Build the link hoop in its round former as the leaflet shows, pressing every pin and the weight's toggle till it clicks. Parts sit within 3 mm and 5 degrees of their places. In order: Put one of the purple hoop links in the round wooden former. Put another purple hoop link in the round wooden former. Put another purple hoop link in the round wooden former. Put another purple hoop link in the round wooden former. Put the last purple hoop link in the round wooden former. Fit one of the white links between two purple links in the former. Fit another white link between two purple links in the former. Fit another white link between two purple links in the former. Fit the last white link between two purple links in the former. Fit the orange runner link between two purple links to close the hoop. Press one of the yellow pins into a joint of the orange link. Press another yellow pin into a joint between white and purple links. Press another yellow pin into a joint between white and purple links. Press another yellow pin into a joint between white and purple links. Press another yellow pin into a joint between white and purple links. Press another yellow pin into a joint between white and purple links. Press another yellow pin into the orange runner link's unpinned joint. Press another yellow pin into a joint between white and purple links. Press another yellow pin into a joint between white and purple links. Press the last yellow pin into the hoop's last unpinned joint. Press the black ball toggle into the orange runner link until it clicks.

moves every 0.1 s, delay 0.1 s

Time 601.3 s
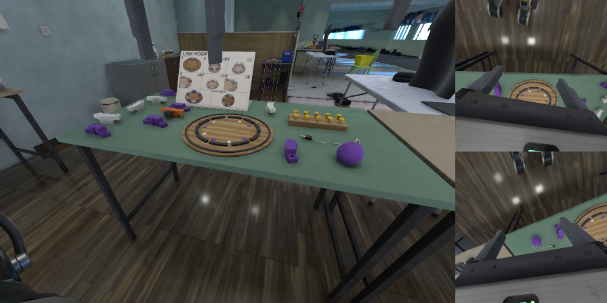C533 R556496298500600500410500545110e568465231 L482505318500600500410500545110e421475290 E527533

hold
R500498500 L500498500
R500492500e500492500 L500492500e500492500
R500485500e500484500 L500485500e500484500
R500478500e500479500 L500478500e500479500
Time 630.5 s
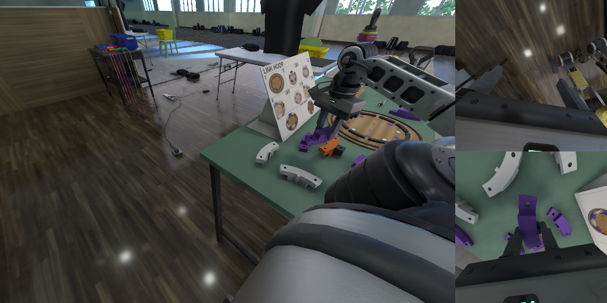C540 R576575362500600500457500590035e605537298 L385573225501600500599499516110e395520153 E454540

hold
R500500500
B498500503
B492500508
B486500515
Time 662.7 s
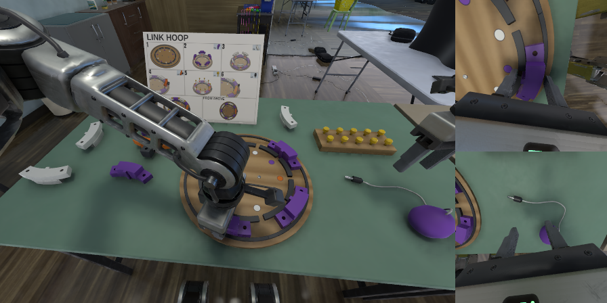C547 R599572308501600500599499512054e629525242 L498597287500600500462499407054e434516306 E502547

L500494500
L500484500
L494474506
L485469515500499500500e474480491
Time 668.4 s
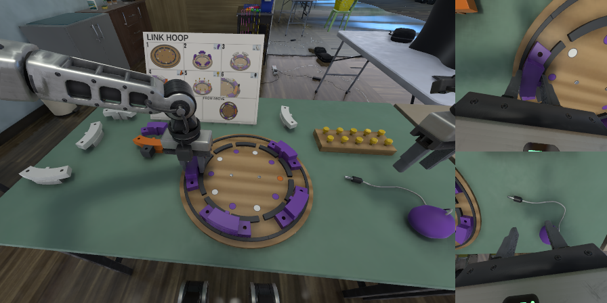C547 R599572308501600500599499512054e629525242 L476596323500600499600500492035e413515300 E502547

hold
L500500500500500500519
hold
hold
hold
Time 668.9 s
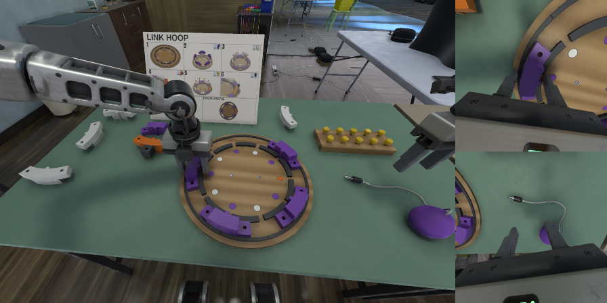C547 R599572308501600500599499512054e629525242 L476596323500600499600500492054e413516300 E502547

L500499500
L500491500
L499482501500501500500
L494473507500506500500
L488469514500513500500
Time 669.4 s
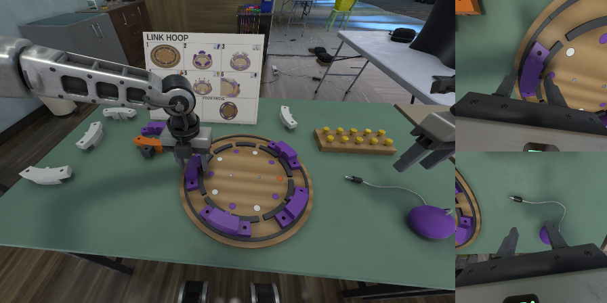C547 R599572308501600500599499512054e629525242 L475592324500600499600500492054e412514299 E502547

L478479527500524500500
L468493538500535500503
L462501544500540500500e491509497
L462500545500541500500e496507499
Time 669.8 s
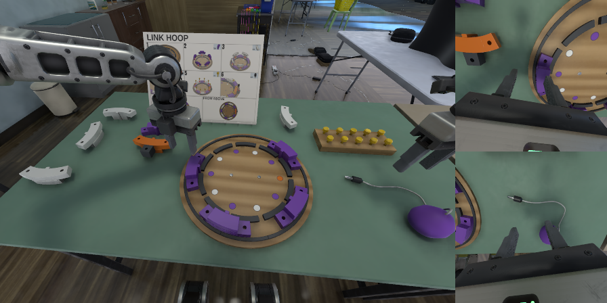C547 R599572308501600500599499512054e629525242 L466584334500600499591500460057e407513297 E502547

L462500545500542500500
L463500545500542500500
L463501544500541500500
L465501542501540500503
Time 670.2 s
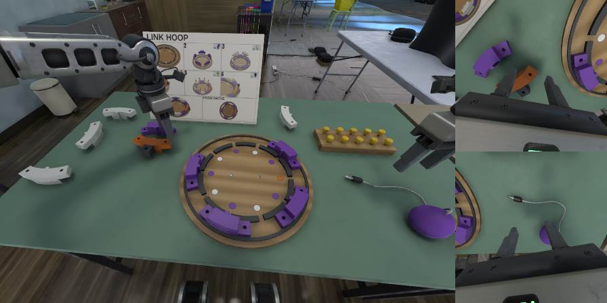C547 R599572308501600500599499512054e629525242 L450584353500600499552499415057e407517297 E502547

L470503537501535500500
L476505530501527501500
L486510518501516501500
L495513507501507500500
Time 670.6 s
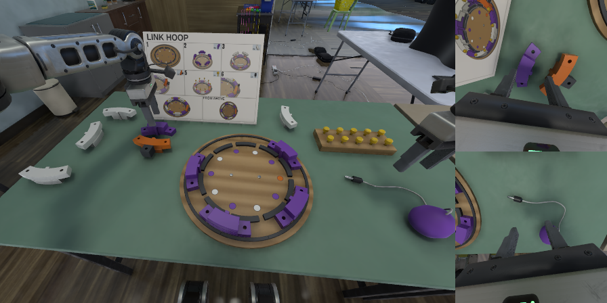C547 R599572308501600500599499512054e629525242 L437585369500600499505499400057e414522301 E502547

L499510501
hold
hold
hold
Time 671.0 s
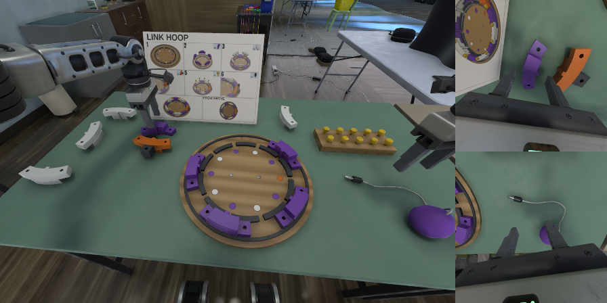C547 R599572308501600500599499512054e629525242 L435588370500600500499500400060e415524302 E502547

hold
hold
L501511500500501500500
L501521501
L500525500
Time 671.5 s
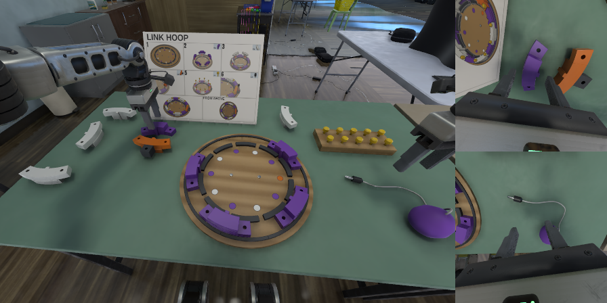C547 R599572308501600500599499512054e629525242 L436592370500600500498500400060e415525302 E502547

L500520500500500501460
L500512500500500501460
L501504500500500500460
L500502500500500500490
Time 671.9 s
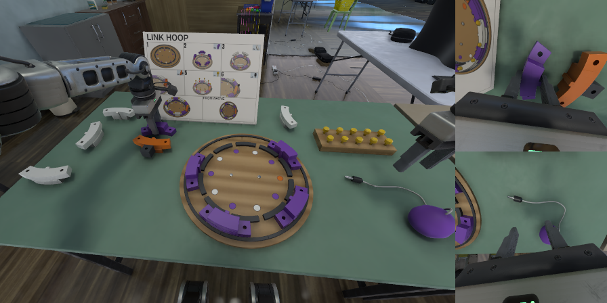C547 R599572308501600500599499512054e629525242 L435598371499600500498500400035e416529303 E502547

L500500500500500500490
L500493500500500500490
L502483500
L512472498500499499500
L524469495500497499500
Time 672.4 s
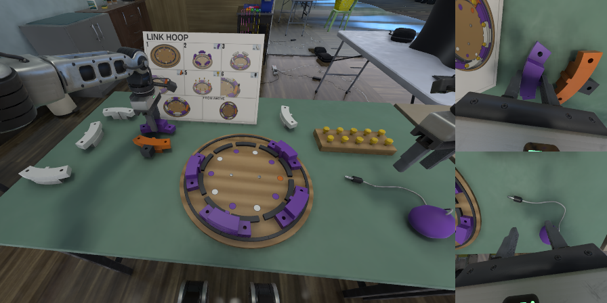C547 R599572308501600500599499512054e629525242 L436593370499600500498500400035e416527303 E502547

L541479491500496500500
L555492488500494500500e518490507
L562499487500494500500e525494509
L563500487500493500500e529496508
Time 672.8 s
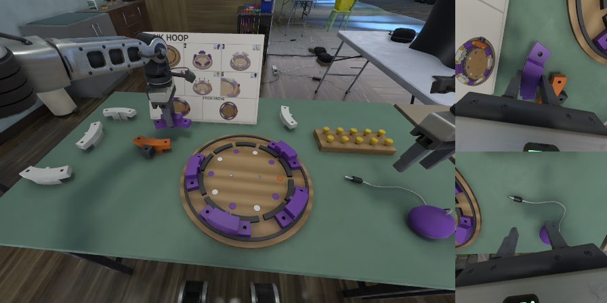C547 R599572308501600500599499512054e629525242 L455587366500600500506500400035e419522304 E502547

L563501486500493500500e532498507
L562500486500494500500e536499507
L561500487500494500500e539501505
L559500487500494499500e541501504
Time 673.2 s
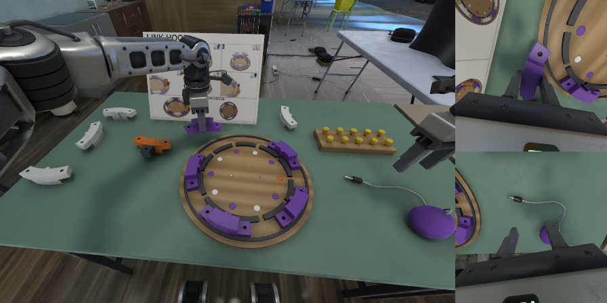C547 R599572308501600500599499512054e629525242 L482587361499600500515500401035e433521307 E502547

L553501488500494499500
L542501491500495500500
L525507495
L510511498
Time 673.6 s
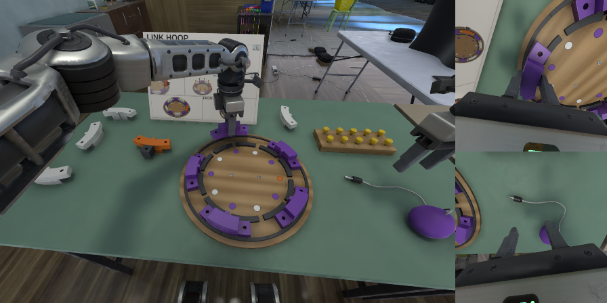C547 R599572308501600500599499512054e629525242 L502587356499600499523499403035e450522308 E502547

L501509500
L500503500
L500500500
hold
hold
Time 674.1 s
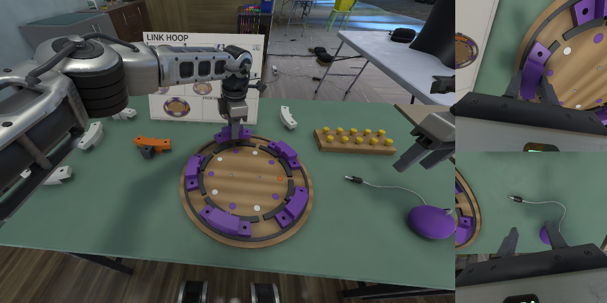C547 R599572308501600500599499512054e629525242 L504590356499600499523499403035e452524308 E502547

L499504501
L498509502501500500500
L499511501
L500509499
L500508499
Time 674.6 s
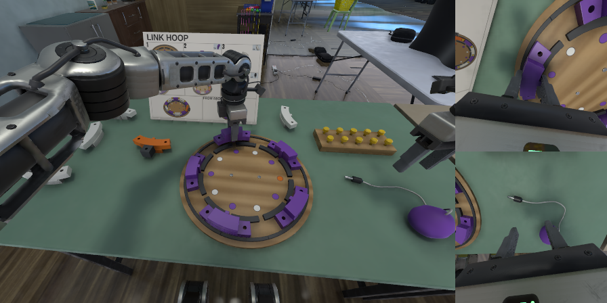C547 R599572308501600500599499512054e629525242 L503593357499600500523500403035e452525308 E502547

L500507500
L500504500
hold
hold
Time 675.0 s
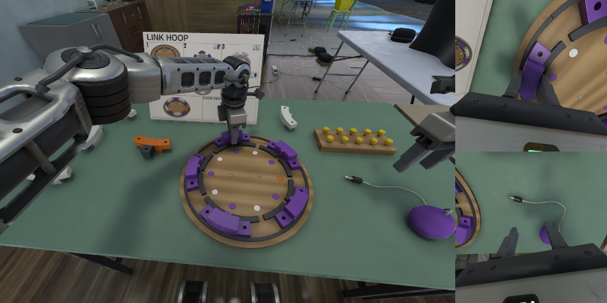C547 R599572308501600500599499512054e629525242 L503596356499600500523500403035e452527308 E502547

hold
L500500500500499499519
hold
L500500500500500500500
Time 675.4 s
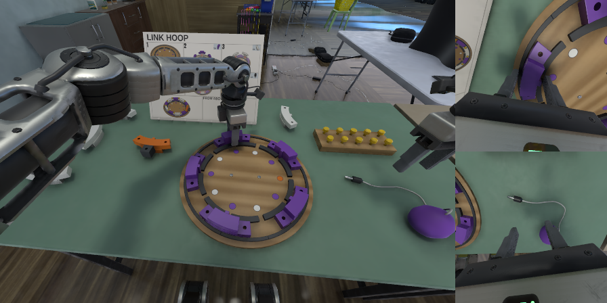C547 R599572308501600500599499512054e629525242 L503596356500600500524500403054e452527308 E502547

hold
L500495500
L500485500
L491478498
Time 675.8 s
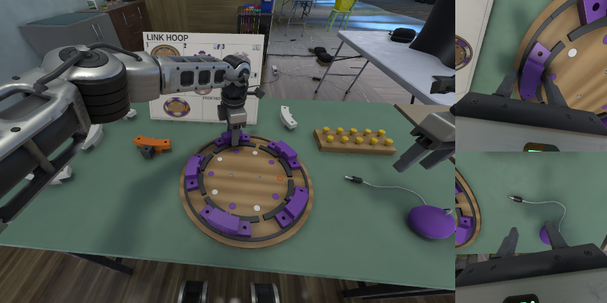C547 R599572308501600500599499512054e629525242 L503595356500600500523500403054e452526308 E502547

L476476493500501500500
L459482488500502500500
L445491484500503500500
L437499482499503500500
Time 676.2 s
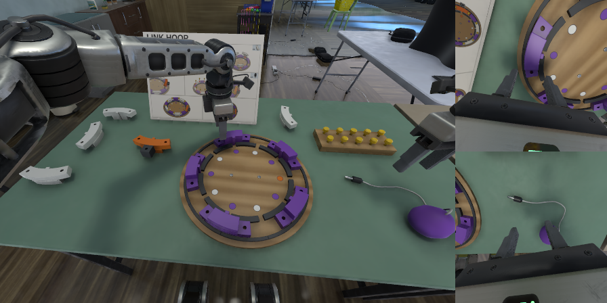C547 R599572308500600500599499512054e629525242 L491586353500600501521501402054e440519308 E502547

L434501481499503500500
L434501481499503500503
L434501481499503500500e444496472
L434501481500503500500e448497468
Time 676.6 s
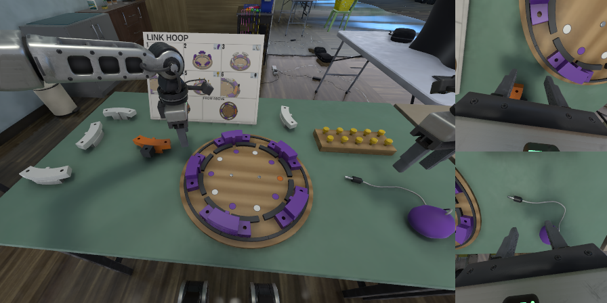C547 R599572308500600500599500512054e629525242 L463586345500600500517500401057e412517300 E502547

L435500481500503500500e451500464
L435500481499503501500e456504462
L434501481499503501500e461505460
L435501481499503500500e465506458
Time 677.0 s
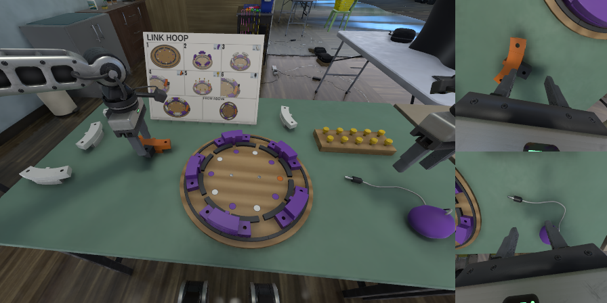C547 R599572308500600500599500512054e629525242 L436586336500600501513500401057e391517285 E502547

L435500482500503500500e470508458
L435500482500503501503e474508457
L435501481500503501500
L435500481500503500500
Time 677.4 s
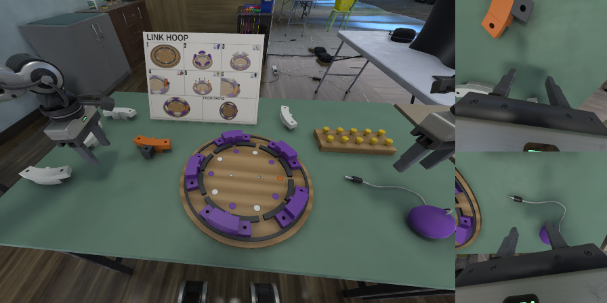C547 R599572308500600500599499512054e629525242 L408586328500600501508501400060e378520266 E502547

L436500481499503500500
L441500483
L449501485500502501500
L462503489500502501500
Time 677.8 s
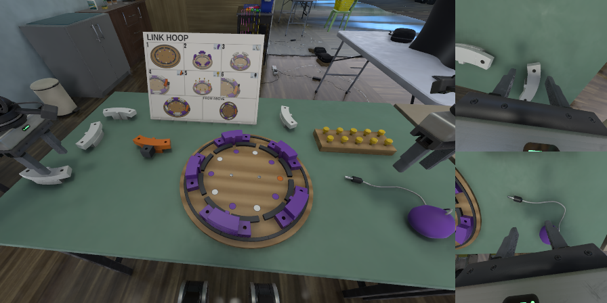C547 R599572308501600500599499512054e629525242 L379586320501600501504501400060e371525248 E502547

L478508494
L490508498
hold
L499501500
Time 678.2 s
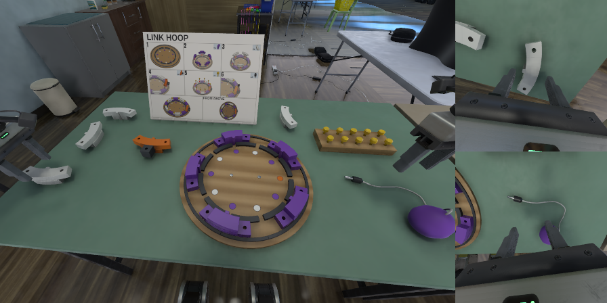C547 R599572308501600500599499512054e629525242 L373589318500600500503500400060e371526246 E502547

hold
hold
L501511501
L502521501499501500500
L501524501
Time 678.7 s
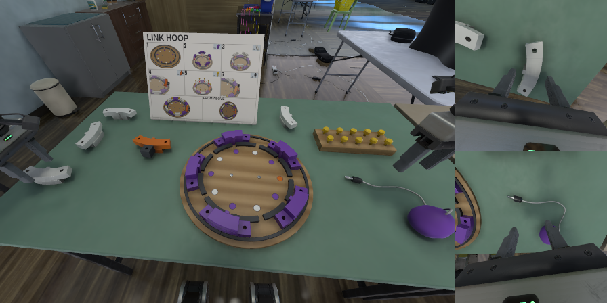C547 R599572308501600500599499512054e629525242 L373592318500600500503500400060e371526247 E502547

L500519501500500500460
L500511500500500500460
L500504500500500500460
L500502500500500500490
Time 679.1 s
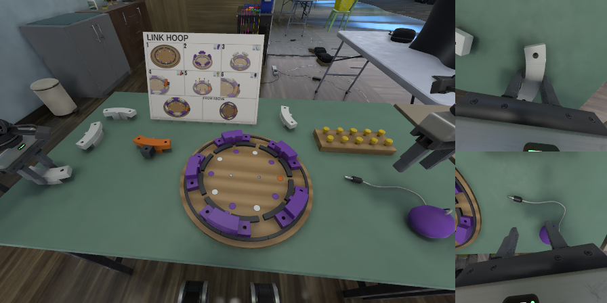C547 R599572308501600500599499512054e629525242 L373598319500600500502500400035e371527249 E502547

L500501500500500500490
L500493500500500500490
L501482500
L507468499500501500500
L516463498500504500500
L534471497500509500500
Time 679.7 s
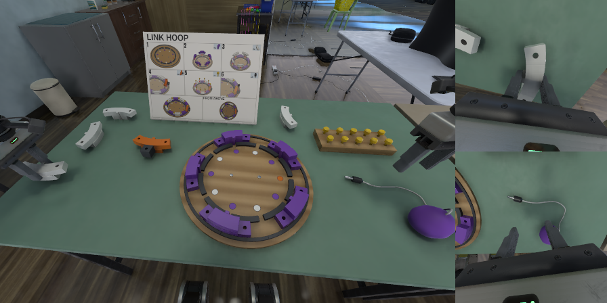C547 R599572308501600500599499512054e629525242 L375591318500600500502500400035e371526247 E502547

L551484496500514500500
L561493495500517500500e503494511
L565498494499518499500e505491517
L566500494499518499500e506488522
